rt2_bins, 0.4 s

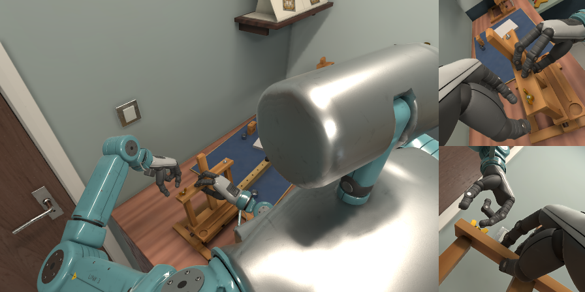R 463 49 1053, 79 49 -36, 33 15 93, 8, tips 12 35 124, 26 58 125, 0 58 125. L 471 140 1093, -22 2 -98, -45 88 12, 17, tips 15 -24 125, 15 -69 125, 6 -43 74. Base. Camera -80 253 1696, 68 -36 -64, -50 -86 -6

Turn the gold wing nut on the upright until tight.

0 128 128 128 128 128 128 255 128 128 128 128 128 128 128 128 128 126 127 120 129 128 132 209 128 128 128 128 128 128 128 128 128 128 128 128
